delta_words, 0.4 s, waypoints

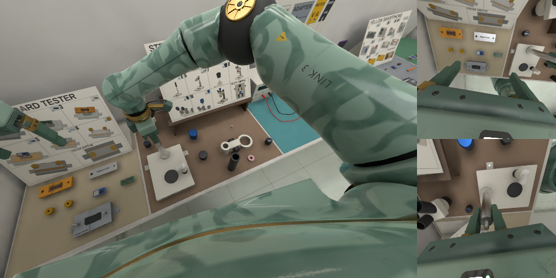R -200 432 274, 0 100 0, 52 0 -85, 24. L -426 296 158, -1 100 2, 96 0 29, 110. Base. Camera 605, 0 85 52, 100 0 0

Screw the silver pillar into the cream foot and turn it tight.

R down 3 near 1 ccw 36 open 12 L right 0
